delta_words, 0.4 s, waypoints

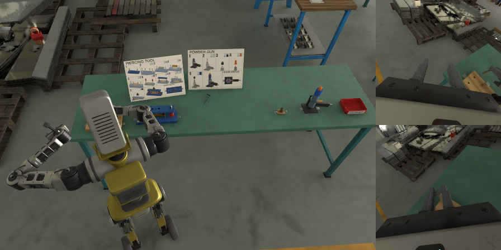R -689 1354 1211, -64 51 57, 66 0 75, 17. L -797 1272 944, -65 53 55, 64 0 76, 48. Base. Camera 1518, -1 79 61, 100 1 0

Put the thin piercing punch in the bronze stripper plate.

R right 46 up 35 near 32 tipnear 14 ccw 18 tipleft 15 close 17 L right 0 B500500500
